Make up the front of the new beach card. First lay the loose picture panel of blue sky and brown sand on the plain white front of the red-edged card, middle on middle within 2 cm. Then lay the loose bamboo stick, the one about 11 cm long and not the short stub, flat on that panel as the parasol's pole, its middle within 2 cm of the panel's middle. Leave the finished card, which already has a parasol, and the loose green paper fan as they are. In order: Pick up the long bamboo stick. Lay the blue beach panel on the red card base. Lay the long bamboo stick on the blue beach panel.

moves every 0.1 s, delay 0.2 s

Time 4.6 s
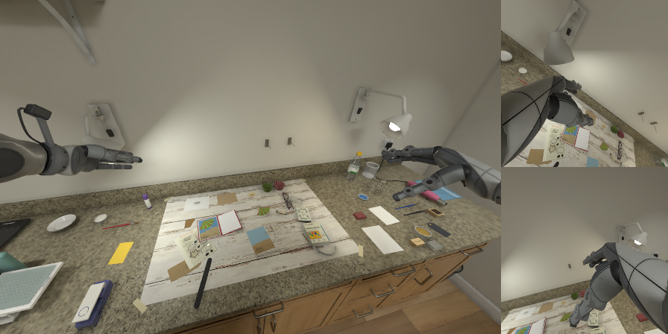C532 R585555331431557545528464589104t509490633i525612635m507613635r489613631e631614252 L415557351575544549564468431067t520443632i527361621m506356627r486368625e354583256

Lm500495494r499494493
hold
L502499498500500499500m500498497
L510500496499502495500m500497496e501502501
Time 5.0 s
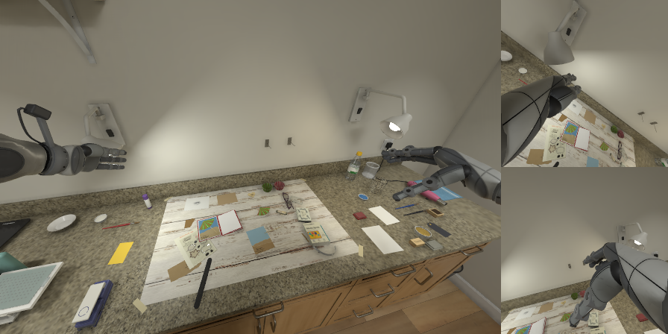C532 R585555331431557545528464589104t509490633i525612635m507613635r489613631e631614252 L415557351575544549564468431039t530396602i529346605m505335611r481345608e354583256

L522503494498504488500m500497496e500503498
L535505491496506479500e500506496
L545504486493508471500e501508496
L552502481488509462500m500497496e501510495
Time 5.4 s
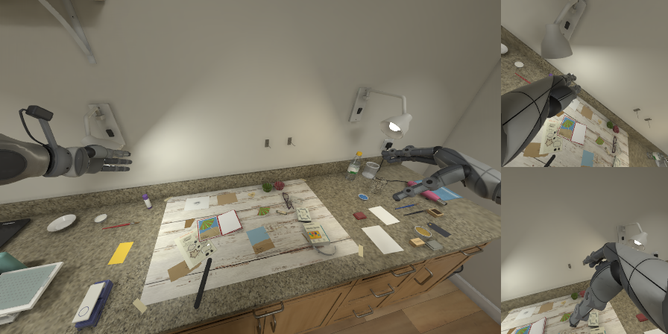C532 R585555331431557545528464589104t509490633i525612635m507613635r489613631e631614252 L420558350580538546560461430038t530395601i529345605m505337614r481346609e354584255

L553499477482509454500e502512493
L548496476474507447500e502514491
L539493479465504441500e502515490
L527495486457501437500e503516489
